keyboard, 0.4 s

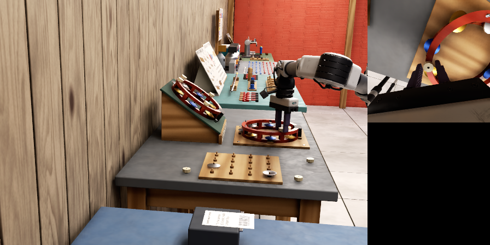R 379 423 1686, -1 100 1, -48 -1 88, 32. Base. Camera 490, 0 23 97, 100 -1 0

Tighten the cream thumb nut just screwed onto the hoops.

> r1 i1 q36
